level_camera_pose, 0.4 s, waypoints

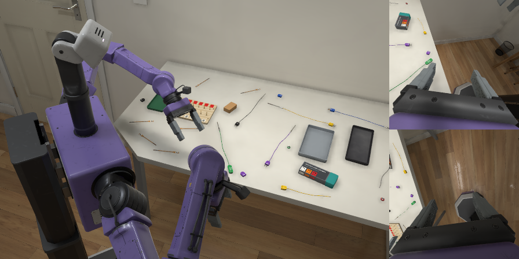R 73 839 653, 22 97 11, -34 19 -92, 85. L -15 892 1040, 49 61 -63, -75 -7 -66, 85. Base. Camera 1078, 0 65 76, 100 0 0
R518710413522597511466519408085 L496723510549561437425493434085 B500500500

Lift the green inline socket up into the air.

R523720434519598507442517420079 L499721513549568445416519449079
